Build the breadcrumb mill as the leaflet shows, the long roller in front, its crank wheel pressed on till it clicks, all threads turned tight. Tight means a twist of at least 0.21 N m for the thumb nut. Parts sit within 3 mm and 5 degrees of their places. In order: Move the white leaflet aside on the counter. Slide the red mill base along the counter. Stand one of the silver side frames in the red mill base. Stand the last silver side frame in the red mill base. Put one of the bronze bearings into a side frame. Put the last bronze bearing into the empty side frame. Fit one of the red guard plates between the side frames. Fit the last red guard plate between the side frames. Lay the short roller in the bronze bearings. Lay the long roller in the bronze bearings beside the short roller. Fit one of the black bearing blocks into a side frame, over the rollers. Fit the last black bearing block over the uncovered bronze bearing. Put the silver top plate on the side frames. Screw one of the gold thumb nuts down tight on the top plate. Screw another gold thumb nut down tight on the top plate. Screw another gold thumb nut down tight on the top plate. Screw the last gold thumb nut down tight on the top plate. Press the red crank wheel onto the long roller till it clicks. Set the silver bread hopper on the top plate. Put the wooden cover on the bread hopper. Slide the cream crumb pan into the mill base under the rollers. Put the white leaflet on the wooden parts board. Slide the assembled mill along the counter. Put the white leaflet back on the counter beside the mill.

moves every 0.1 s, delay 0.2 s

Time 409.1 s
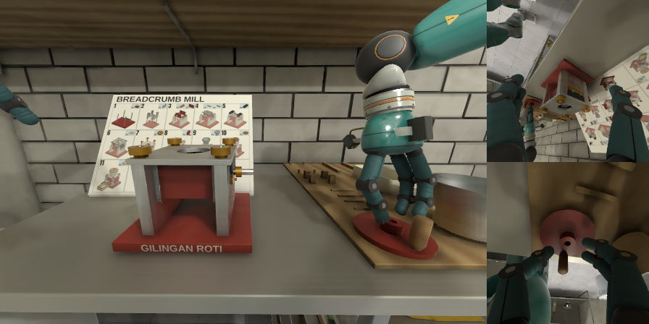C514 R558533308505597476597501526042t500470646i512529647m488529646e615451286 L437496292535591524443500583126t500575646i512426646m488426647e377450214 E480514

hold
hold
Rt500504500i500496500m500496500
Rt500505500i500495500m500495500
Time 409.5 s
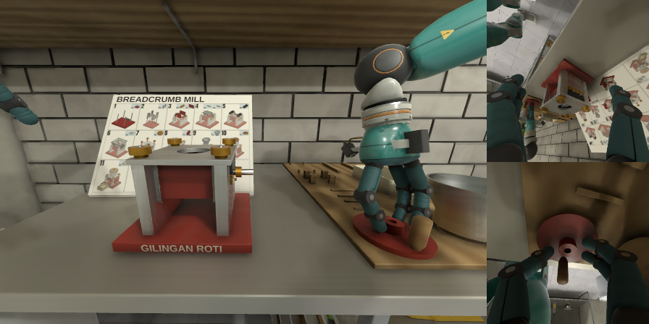C514 R558535308506597477597501526042t500470646i512529647m488529646e614451287 L437496292535591524443500583126t500575646i512426646m488426647e377450215 E480514

Rt500505500
Rt500505500i500495500m500495500
Rt500505500i500495500m500495500
Rt500505500i500494500m500495500
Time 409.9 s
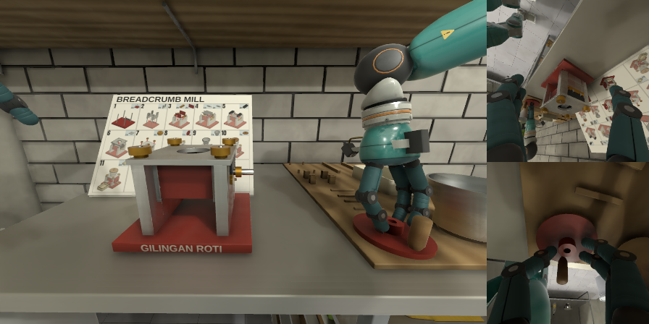C514 R558535308506597477597500526032t500476646i512528647m488523646e614451287 L437496292535591524443500583126t500575646i512426646m488426647e377450215 E480514

Rt500505500m500495500
Rt500500499m500495500
Rt500499499i500493499m500495500
Rm500495500
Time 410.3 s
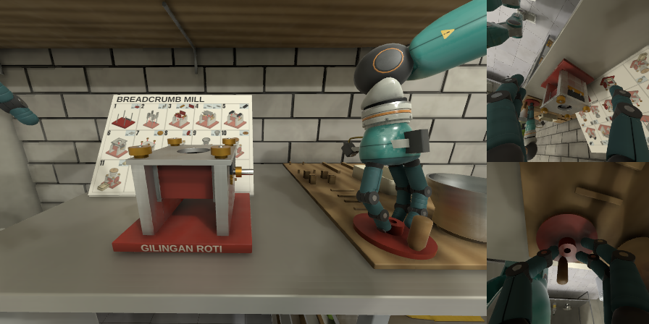C514 R558535308506597477597500526026t500479646i512527647m488518646e614451287 L437496292535591524444500583126t500575646i512426646m488426647e377450215 E480514

Rm500495500
Rt500499500i500494500m500495500
Rm500501500
Ri500495500m500501500
Ri500494500
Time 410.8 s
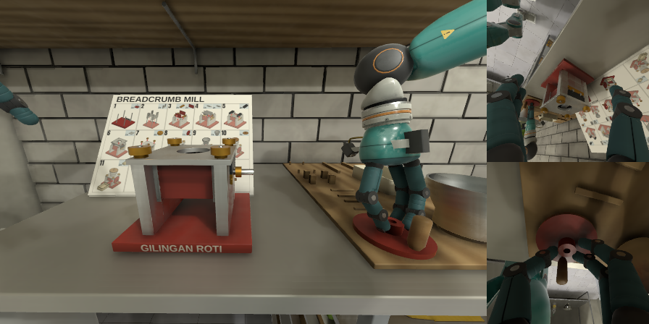C514 R558535308506597477597500526025t500476645i512522648m488515647e614451287 L437496292535591524443500583126t500575646i512426646m488426647e377450215 E480514

hold
Ri500493499
Ri500493499
Ri500493499
Ri500494499
hold
Ri500493499
hold
